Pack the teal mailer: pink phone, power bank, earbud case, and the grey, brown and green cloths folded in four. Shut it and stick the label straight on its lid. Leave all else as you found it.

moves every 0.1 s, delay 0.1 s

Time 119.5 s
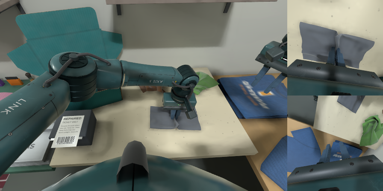C548 R594577323500600501440499580028e631527258 L534622325501600500400501503005e465545301 E497548

hold
hold
hold
L499504500
hold
L499503500
hold
hold
hold
hold
hold
hold
L499504500
hold
L499503500
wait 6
L499504500
hold
L499503500
hold
hold
hold
hold
hold
L499504500
hold
L499503500
hold
hold
hold
hold
L499504500
hold
L499503500
hold
hold
hold
hold
hold
L499504500
hold
hold
hold
L500498500
L499495500
L499490500
L499485500
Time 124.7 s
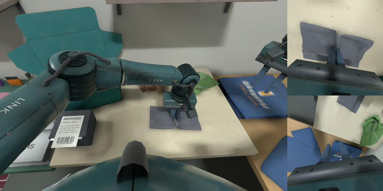C548 R594577323500600500440499580028e631527258 L533620324500600500400500503004e464544301 E497548

L500482500
L500482500
L500483500500500501500
L500483500
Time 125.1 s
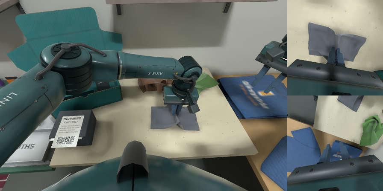C548 R594577323500600500440499580028e631527258 L533613324500600500400500503004e464541302 E497548

L501483500
L500482500
L500482500
L499482500
